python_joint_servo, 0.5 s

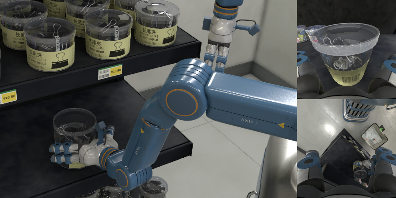R joints 1 7 14 127 -27 54 -59, 345 -158 1098, 0 0 -100, 0 100 0, 115, tips 0 -72 116, 15 70 117, -15 70 117. L joints -6 83 -14 83 -30 -64 92, 657 0 851, 83 -53 -17, -54 -84 0, 115, tips 0 91 100, 15 -88 106, -15 -88 106. Torso joints 230. Camera 243 987 1689, 20 -82 -54, -96 -28 7
right.servo_j([0.018, 0.126, 0.249, 2.219, -0.467, 0.939, -1.035])
right.gripper.move(0.115)
right.move_thumb(0.000, -0.072, 0.116)
right.move_index(0.015, 0.070, 0.117)
right.move_middle(-0.015, 0.070, 0.117)
left.servo_j([-0.098, 1.455, -0.243, 1.453, -0.524, -1.117, 1.603])
left.gripper.move(0.115)
left.move_thumb(0.000, 0.091, 0.100)
left.move_index(0.015, -0.088, 0.106)
left.move_middle(-0.015, -0.088, 0.106)
torso.move(0.230)

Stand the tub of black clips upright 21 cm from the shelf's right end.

right.servo_j([0.018, 0.126, 0.249, 2.218, -0.466, 0.940, -1.035])
left.servo_j([-0.101, 1.478, -0.236, 1.394, -0.521, -1.078, 1.615])
left.move_thumb(0.000, 0.090, 0.102)
left.move_index(0.015, -0.090, 0.103)
left.move_middle(-0.015, -0.090, 0.103)
